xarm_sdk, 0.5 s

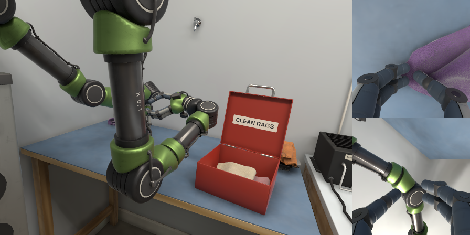R 462 -65 220, -14 96 -24, -71 -27 -65, 32, tips 0 -25 145, 12 24 147, -12 24 146. L 728 123 19, -1 -2 -100, 60 80 -2, 5, tips 0 12 145, 12 -11 146, -12 -10 146. Base. Camera -257 -481 397, 89 38 -25, 41 -91 7
right.set_servo_cartesian([462.3, -65.1, 220.4, -110.5, 46.1, -6.7])
right.set_gripper_position(214)
right.move_thumb(0.0, -24.9, 145.4)
right.move_index(11.5, 24.0, 146.7)
right.move_middle(-11.5, 24.0, 146.3)
left.set_servo_cartesian([727.6, 122.8, 18.9, -178.6, 0.1, 143.1])
left.set_gripper_position(35)
left.move_thumb(0.0, 12.0, 145.2)
left.move_index(11.5, -10.9, 145.9)
left.move_middle(-11.5, -9.7, 146.1)
base.move(0.0, 0.0, 0.0)

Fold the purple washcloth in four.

right.set_servo_cartesian([462.7, -65.2, 220.2, -110.6, 46.1, -6.7])
right.set_gripper_position(215)
right.move_index(11.5, 24.2, 146.6)
right.move_middle(-11.5, 24.1, 146.3)
left.set_servo_cartesian([708.5, 105.2, 15.0, -178.1, -0.2, 143.1])
left.set_gripper_position(43)
left.move_thumb(0.0, 12.2, 145.6)
left.move_index(11.5, -11.8, 146.2)
left.move_middle(-11.5, -10.5, 146.0)
base.move(-0.1, 0.1, 0.0)
